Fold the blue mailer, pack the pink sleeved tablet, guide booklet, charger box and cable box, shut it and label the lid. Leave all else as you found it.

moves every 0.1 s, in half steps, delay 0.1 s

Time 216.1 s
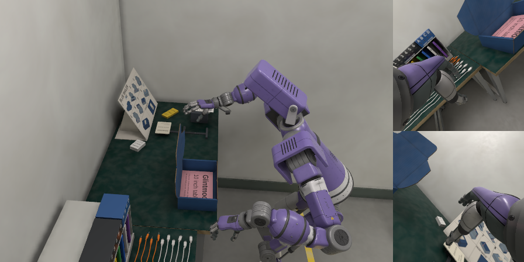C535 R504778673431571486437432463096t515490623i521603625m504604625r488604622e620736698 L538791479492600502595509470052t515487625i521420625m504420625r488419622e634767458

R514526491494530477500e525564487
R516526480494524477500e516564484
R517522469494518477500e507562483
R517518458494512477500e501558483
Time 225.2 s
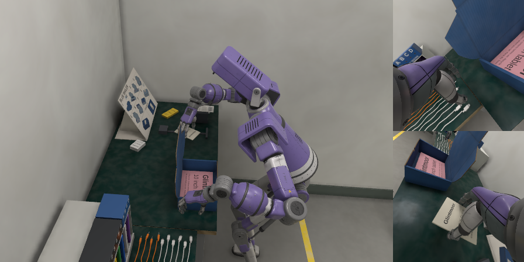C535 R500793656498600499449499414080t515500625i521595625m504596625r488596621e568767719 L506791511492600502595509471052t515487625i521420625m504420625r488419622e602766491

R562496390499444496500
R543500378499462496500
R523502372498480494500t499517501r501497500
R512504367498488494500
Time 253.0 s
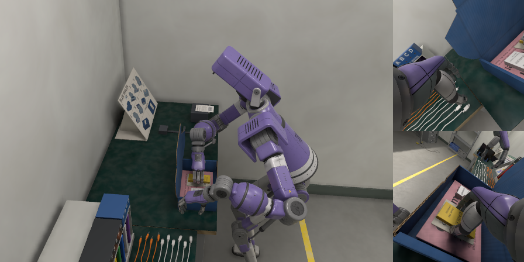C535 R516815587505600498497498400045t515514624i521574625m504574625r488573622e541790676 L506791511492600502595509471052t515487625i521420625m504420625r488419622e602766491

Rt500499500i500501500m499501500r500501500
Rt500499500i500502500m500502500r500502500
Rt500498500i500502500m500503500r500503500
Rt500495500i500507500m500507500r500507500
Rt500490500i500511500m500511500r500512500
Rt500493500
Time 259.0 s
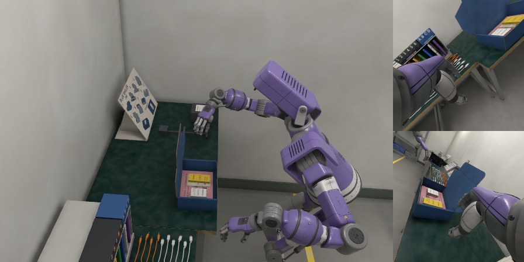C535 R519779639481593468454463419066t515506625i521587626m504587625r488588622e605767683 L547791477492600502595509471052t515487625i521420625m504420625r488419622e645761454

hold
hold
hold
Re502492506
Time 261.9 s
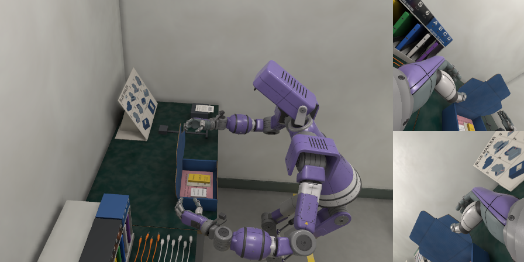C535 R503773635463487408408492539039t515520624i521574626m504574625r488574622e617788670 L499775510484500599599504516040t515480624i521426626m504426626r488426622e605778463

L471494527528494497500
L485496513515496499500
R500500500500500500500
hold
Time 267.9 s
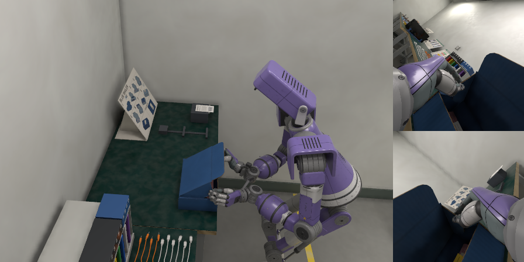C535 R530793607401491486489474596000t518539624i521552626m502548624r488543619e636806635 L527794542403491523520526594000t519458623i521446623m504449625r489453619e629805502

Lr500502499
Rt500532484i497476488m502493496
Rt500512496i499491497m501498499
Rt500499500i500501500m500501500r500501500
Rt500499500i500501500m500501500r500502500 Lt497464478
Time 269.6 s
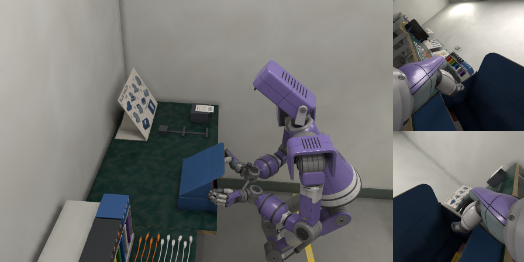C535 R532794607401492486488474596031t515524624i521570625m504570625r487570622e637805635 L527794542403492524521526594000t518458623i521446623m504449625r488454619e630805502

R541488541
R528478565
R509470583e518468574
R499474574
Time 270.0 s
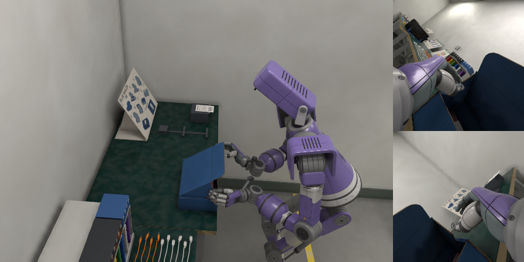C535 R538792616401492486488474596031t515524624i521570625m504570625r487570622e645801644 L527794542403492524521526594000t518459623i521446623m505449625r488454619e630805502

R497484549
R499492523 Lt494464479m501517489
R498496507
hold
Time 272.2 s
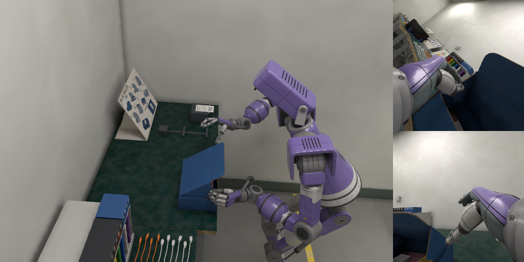C535 R527772625439542433436424511096t515491624i521602625m504603626r487604621e629749694 L527794542403492524521526594000t517459623i520446623m504449625r488454619e630805502

R473454463527478485500
R478460446507478483500
R485466435497480480500
R491474423496480476500e445568474
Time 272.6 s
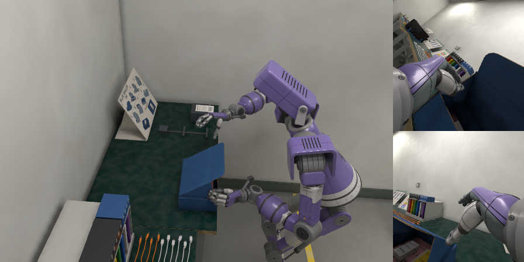C535 R523764619454558433429431489096t515490624i521602625m504603625r487604622e623747695 L527794542403492523521526594000t517459623i520446623m504449625r488454619e630805502

R494478420502486474500e432564468
R495482415510486473500
R495484415515486474500
R496486411518488473500
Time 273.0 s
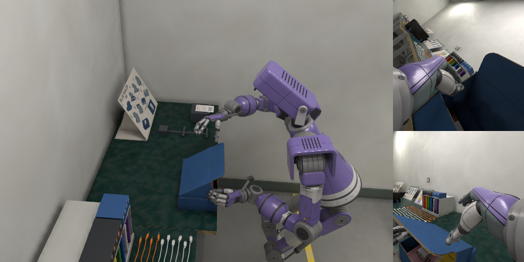C535 R522759599476568430418447477096t515490624i521602625m504603625r487604622e609761688 L527794542403492523521526594000t517459623i520446623m504449625r488454619e630805502

R498490410522494470500
R498500412525498468500
R498508417530504471500
R498512423538510475500
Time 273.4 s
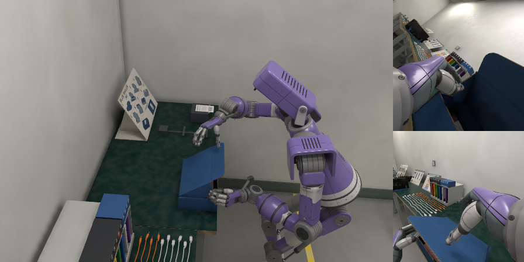C535 R523759581495581442410471467096t515490624i521602625m504603625r487604622e585765675 L527794542403492523521526594000t517459623i520446623m504449625r488454619e630805502

R498512431547514482500
R499510441551520489500 Li499515493
R501508451554526497500
R503506463551528506500e436436408 Li500516493
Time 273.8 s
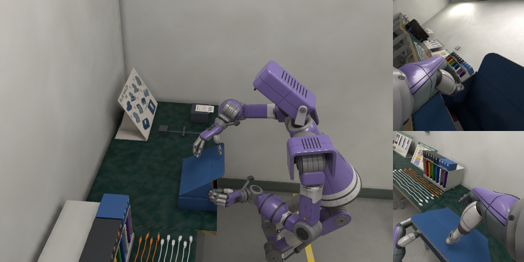C535 R523761569500596471404492473096t515490624i521602625m504603625r487604622e563757656 L527794542403492523521526594000t517458623i518446623m504449625r488454619e630805502

R504506469547530514500e449424422 Li503518491
R507512483529520511500e472440453
R511518494512508504500e491470491
R519532500e501492508 Lt495464477i501516492
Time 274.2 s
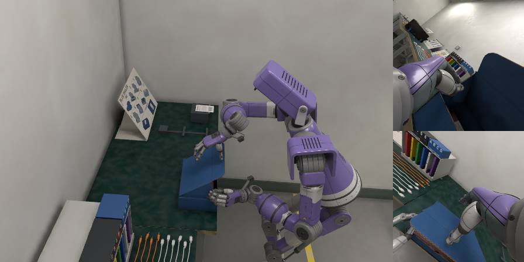C535 R524764564491600499401491488096t515490624i521602625m504603625r487604622e553743640 L527794542403492524521526594000t517459623i519446623m504449625r488454619e630805502

R525540500e504508511
R527550499e507524508 Li499515494
R521556499e509532508 Li497512495
R511558501t501498500
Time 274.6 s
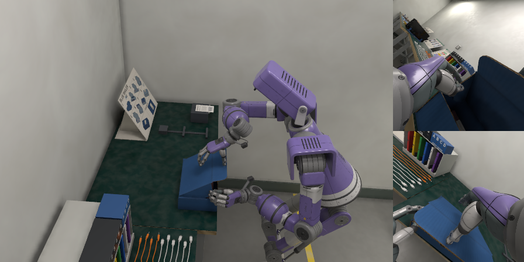C535 R528772564491600499401491487096t515492624i521602625m504603625r487604622e553744641 L527795542403493524521526594000t516459623i521446623m504449625r488454619e630805502

R504560501 Li499515493r500499500
R504554501500498506500t501497499 Li498514494
R507544502498498513500
R504534501496500520500
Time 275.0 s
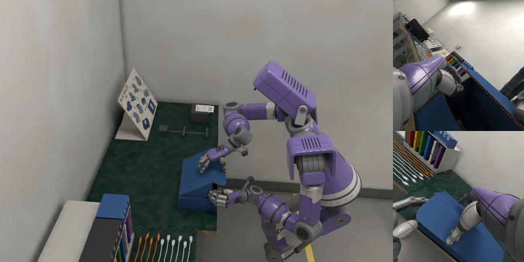C535 R529782564489599499401489487096t515489623i521602625m504603625r487604622e555750643 L527795542403493524521526594000t515459623i521446623m504449625r488454619e630805502

R501526502497500522500 Lt496463478i499515493r500501500
R498516501499500515500t500503501
R498508501499500509500 Lt496464478i500516492
Rt499507503 Li502518491
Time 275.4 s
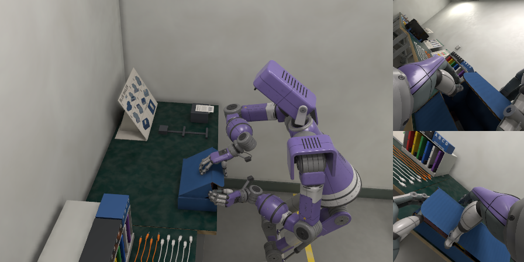C535 R529786564478597497403477487096t516485622i521602625m504603625r487604622e557754644 L527794542403492523521526594000t515459623i518446623m504449625r488454619e629805502

Rt499508503
Rt499506502i500499500m500498500r500498500 Lt499470485i503515493m501515491
Rt499510503m500499500r500494500 Lt498488495i501506498m501506497
Rt500527505i500489503m500494501 Lt499500500i498500500m500499500r500499500
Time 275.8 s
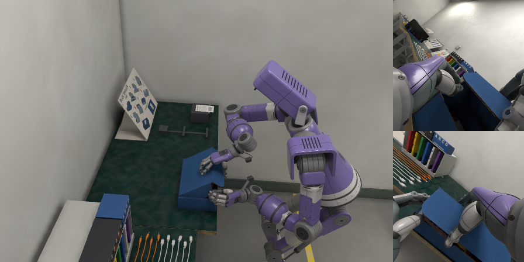C535 R530786564477597497404476487096t515486623i521601626m504603625r487603622e557755644 L527794542403492523521526594000t515459623i520446623m505449625r488454619e629805502

R496502501t501546504i500480504m500489501r500497500 Lt499501500i496499500r500498500
Rt501552501i500475503m500487500 Lt499501500i499498500m499498500r500497500
Rt500541500i500475502m500487499 Lt499502499i499498499m500498499r500497500
Rt499516498i500487500m500496499r500496500 Lt500505499i499494500m500494500r500493501
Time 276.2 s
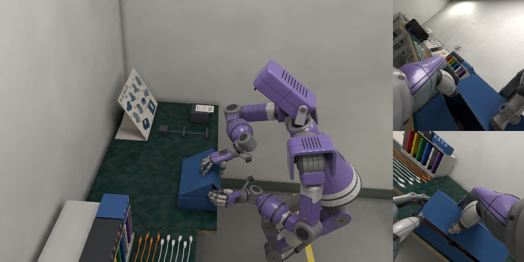C535 R529786564476597497404476488062t516514628i521591628m504591626r487599621e557755644 L527795542403493524521526594002t514462624i517444623m504447625r488452619e630805502

Rt499505498i500493499m500501500r500494500 Lt502513500i500486502m500486501r499484502
Rt498497499i500498499m500505500 Lt503517500i502485502m500486500r500486501
Rt498492499i500501499m500507500 Lt503516501m500490500r500489501
Rt498490499i500503499 Lt503511501i501497501r500492501
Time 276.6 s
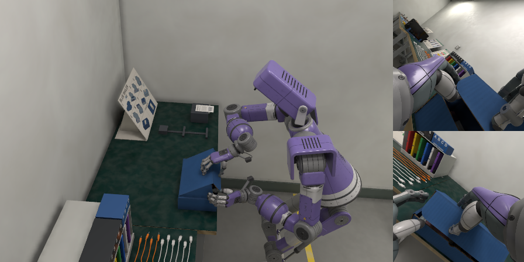C535 R529786564476597497404476488066t516511626i521591627m504592625r487593621e557755644 L527794542403492524521527594029t514476623i518430625m504433625r488437621e629805502

Rt499493499i500504499 Li503501501
Rt499489498i500507499m500503500r500506500 Lt501502500
Rt499488498i500507499m500505500r500508500 L506502494t500499500r500498500e501498489
Rt499488498 L517502488t500497500
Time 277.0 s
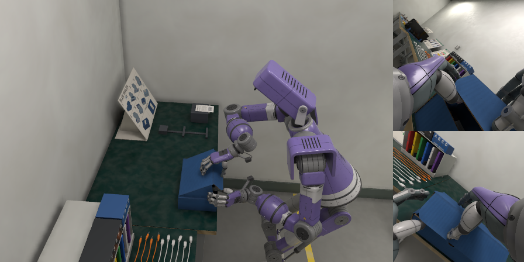C535 R529786564477597497404476488084t516498625i521597626m504597625r487596622e557755644 L527794542403492524521526594038t516483624i521430626m504431625r488430622e630805502

Rt498492499 L533500479t499495500
L540498468t499494500
Rt499500500 L525488448
Rt499502501 L501478428
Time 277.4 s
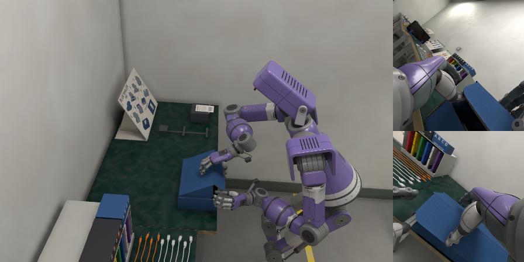C535 R529786564477597497404477487096t515488623i521600625m504600625r487601622e557755644 L533794537403493524521526594034t516479624i521430626m504431625r488429622e634802496

R494506500499502503500t499503501 L486470420e499468433
R490510501500502506500t499504501 L482470422
R486514503500502506500t499506502e501500504 L486476439
R482516502t500507502 L489486461
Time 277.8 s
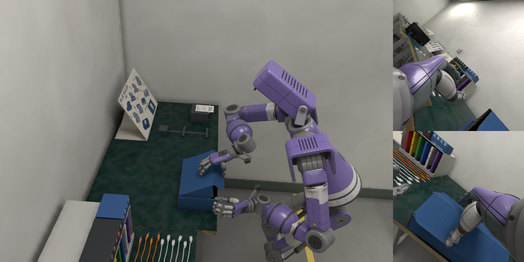C535 R528788564475597497404474488096t515487623i521600625m504600625r487601622e558755644 L531788520403492524521526594031t516476624i521430626m504431625r488429622e635796483

R480516503t500508502 L494494483
R478516503t500509502
R478514503499500498500t500510502
R477512501501500496500t499510503
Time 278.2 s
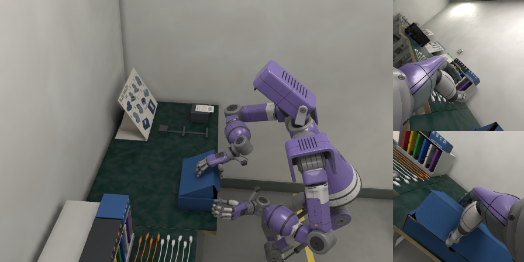C535 R524791565474597497404474489096t515489623i521600625m504600625r487601622e558756645 L531787516403492524521526594031t516476624i521430626m504431625r488429622e635794479

R477510501501500491500t499510503
R479508501501500491500t499510502
R485506501500500494500t500510502
hold
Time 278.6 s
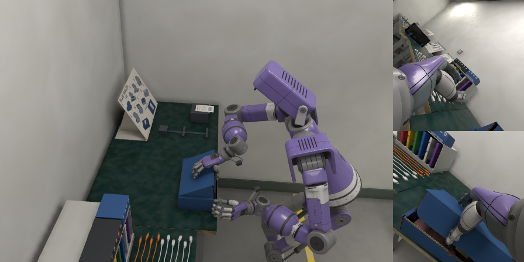C535 R521793565481598498403481489093t515492624i521600625m504600625r487601622e558756645 L531787516403492524521526594031t516476624i521430626m504431625r488429622e635794479

Rt500508502
hold
hold
R500506500
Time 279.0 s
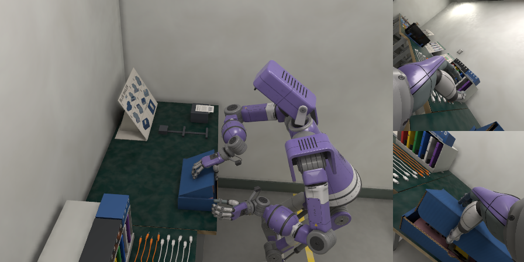C535 R521793565481598498402481489092t514493625i521600625m504600625r487601622e558756645 L531787517403492524521526594031t516476624i521430626m504431625r488429622e635794479

R504512501
R506518500t501507501
R508522499501500497500
R513520500502500493500t501505500e499502498
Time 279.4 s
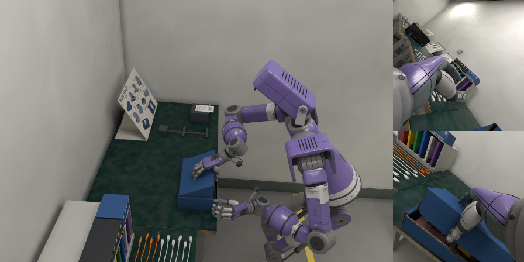C535 R522795565481598498403481489091t515496625i521602625m504601625r487601622e558757645 L531787517403492524521526594031t516476624i521430626m504431625r488429622e635794479

R517516501502500487500t500504500
R520510502502500487500i501496501
R524506503t499503501i501494502m501494501
R528504501501498491500m501492501
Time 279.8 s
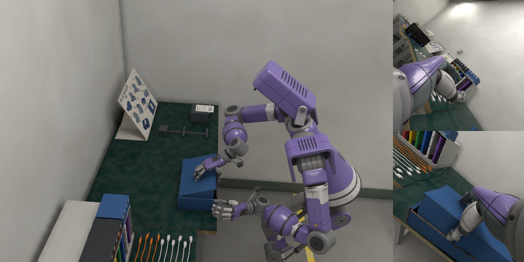C535 R525796565486599498402486489093t515498625i521606624m504607624r487601622e558757645 L530787516403492524521526594031t516476624i521430626m504431625r488429622e635794479

R530506503501498491500t500496500i500491503m501490501
R532508500501498491500t500495499i500490503m500489501
R528506501501500491500i499493502
R525508500501500491500i499494501m500493501
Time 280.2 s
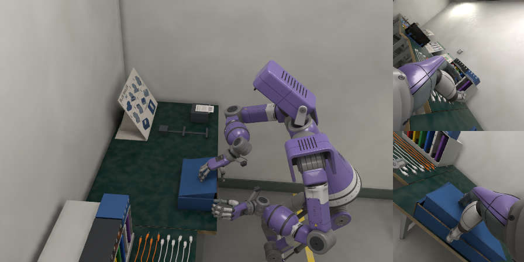C535 R530797566489599499401489488091t515494625i521600626m504600625r487601621e559758645 L530787517403492524521526594031t516476624i521430626m504431625r488429622e635794479

R525510498501500491500m500495501
R525512498501500491500i500498501m500496501
R525512498m500498501
R523514499501498496500i500501500e501504497
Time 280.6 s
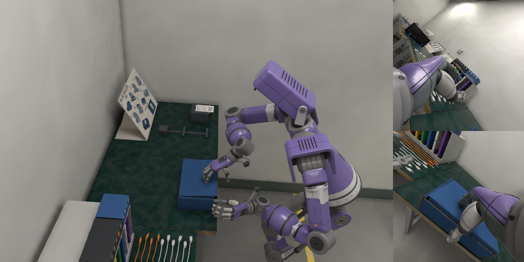C535 R535798566494600499401494489089t515493624i521597627m504598626r487601621e559759644 L530787517403492524521526594031t516476624i521430626m504431625r488429622e635794479

R522516497501498496500m500498500e501504497
R518516498501500496500i500502499m500498500
R515514499i501503498m500499500
R508510499i501505497
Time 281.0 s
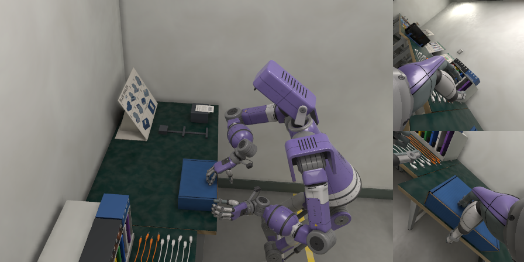C535 R539801565496600500401496488089t515493624i521595627m504598626r487601621e560760644 L530787517403492524521526594031t516476624i521430626m504431625r488429622e635794479

Ri501507497m501500500
R502504499i500505497m500499500
Ri500502500m501500500
hold
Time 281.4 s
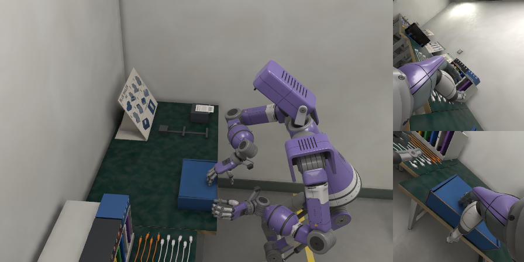C535 R540802565496600500401495489092t515493624i521601624m504600625r487601621e560761644 L530787517403492524521526594031t516476624i521430626m504431625r488429622e635794479

hold
R502486499t500502500i500496500m500497500r500497500 L493500498489510499500
R503466501501496496500t500508500i500491500m500492500r500492500 L485498499476522497500
R499442511503482489500t500512500i500488500m500488500r500488500 L480496498461534496500
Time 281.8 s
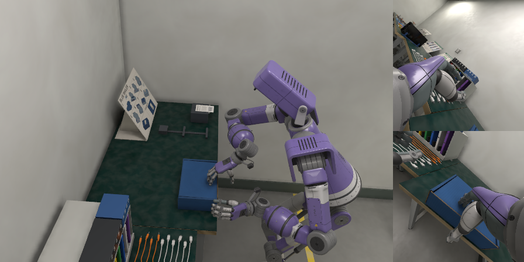C535 R540800565496600500401496488089t515495624i521598625m504598625r487599621e560761644 L530787517404494529526531591031t516476624i521430626m504431625r488429622e635793478

R499434528504468482500t500511500i500488500m500488500r500488500 L478496499446542495500
R494448559501464478500t500511500i500488500m500488500r500488500e521448584 L467492503426552493500
R489476582496470480500t500512500i500488500m500488500r500488500e547462609 L460490507417556492500
R487490587491482484500t500511500i500488500m500488500r500488500 L460490507425548491500
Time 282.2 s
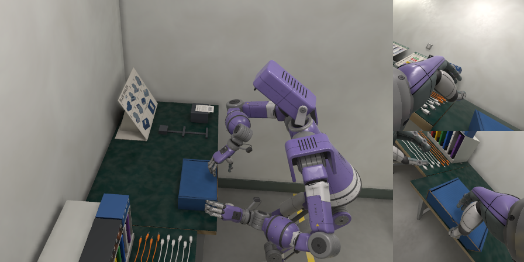C535 R540789571507600502405507470063t515507625i521585625m504585625r487586621e560752653 L525787518416513553549559564031t516476624i521430626m504431625r488429622e627775459

R489494582486494490500t500510500i500488500m500488500r500488500 L466492507436536492500
R490496573485500492500t500509500i500495500m500495500r500495500 L473492507445530493500
R490496579483502493500t500500499r500495500 L471492508448528494500
R488494603473508494500t501509498i500493499m500496499 L460492511453528492500
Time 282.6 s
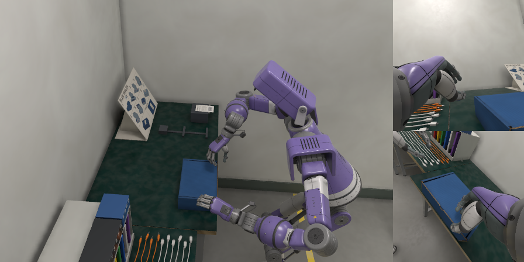C535 R538788590516598493408512462035t515521625i521571626m504571625r487572622e574749673 L518786520437549560566575507031t516476624i521430626m504430625r488429622e616755448

R487492631463514497500t500501500i500498500m500498500r500498500 L450494515459526490500
R487492645460522505500t500503500i500499500 L444492516465524490500
R489492645463526515500t500507499i500496499m500498500 L444494516473522490500e461560530
R489490645470532525500t501519495i499489497m500494498 L453498516477520487500e455550530
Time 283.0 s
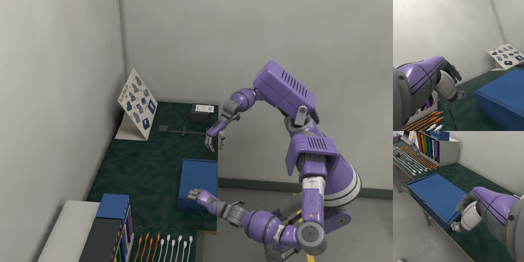C535 R535786616513593466404502471030t515524624i521568625m504569625r487570622e602743691 L508785523451569554568568474031t516476624i521430626m504430625r488429622e609755449

R489490645478536530500t500501500i499500500m500499500 L465500516475520483500
R491490644486538534500t499493502i500506501m500502501 L484498516464526480500
R492492640491538537500m500504501 L501500516458530480500
R495494639496538539500e564456496 L510500518456532481500
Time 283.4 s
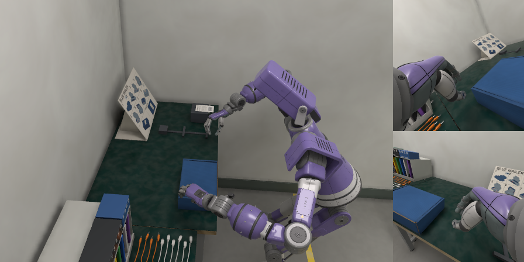C535 R533784642486588454402481493021t515530623i520566625m504567625r487570622e629728697 L502786526467582546570554453031t516476624i521430626m504430625r488429622e598761454

R502498634498534539500e548468492 L512502517458530480500
R524508629501530535500e537470492 L511500515460526480500
R545520630504530532500 L512500511458524480500
R557530622508532529500 L516504510460522482500
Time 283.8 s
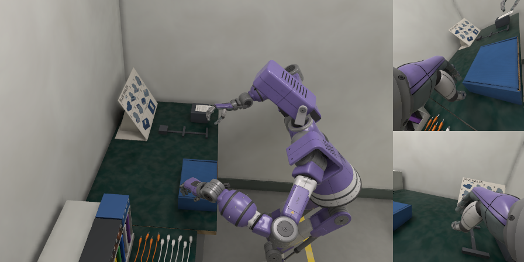C535 R534784674449577462414453519029t515525624i521569625m504569625r487570622e640720695 L506786528490597520561522424031t516476624i521430626m504430625r488429622e586759459

R561530621512534530500 L513500508465520484500
R563532620520538529500 L508500506478512490500
R561532619526542527500
R556534612534546525500
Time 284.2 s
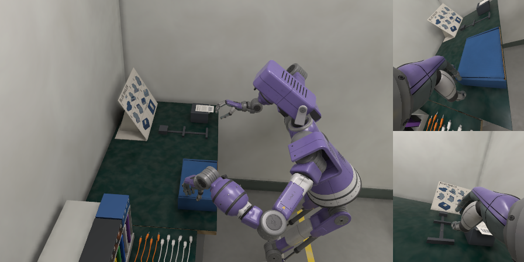C535 R546789701427567486433433533029t515525624i521569625m504569625r487570622e643718694 L508787529499600500553500415031t516476624i521430626m504430625r488429622e576757464

R548536606539550523500
R515544583540548520500
R482550561540546518500
R466542530534544514500
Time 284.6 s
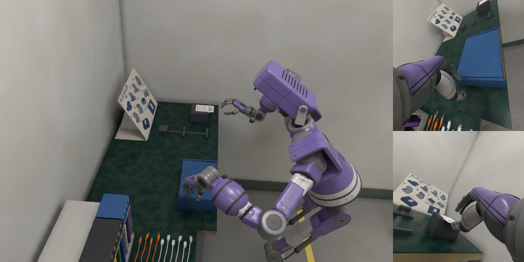C535 R554795721419554524454417531029t515525624i521569625m504569625r487570622e637727696 L508787529499600500553500415031t516476624i521430626m504430625r488429622e576757464

R468532513529542511500 L500500500
R482518502517528507500
hold
hold
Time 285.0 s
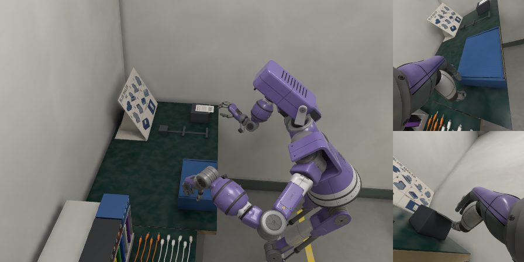C535 R549801727426539555469408523029t515525624i521569625m504569625r487570622e625740696 L508787529500600500553500415031t516476624i521430626m504430625r488429622e576757464

hold
hold
hold
R497500499
R497500499
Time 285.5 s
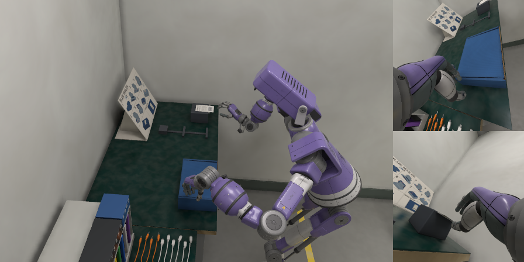C535 R549801727426539555469408524029t515525624i521569625m504569625r487570622e624741696 L508787529499600500553500415031t516476624i521430626m504430625r488429622e576757464

hold
hold
R493502504
R483504512
R472508522
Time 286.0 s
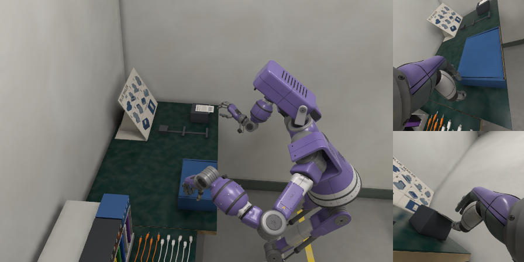C535 R548802727426539555469408524029t515525624i521569625m504569625r487570622e624741696 L508787529499600500553500415031t516476624i521430626m504430625r488429622e576757464

R463510529502498499500
R461508530
R465506527
R473504521
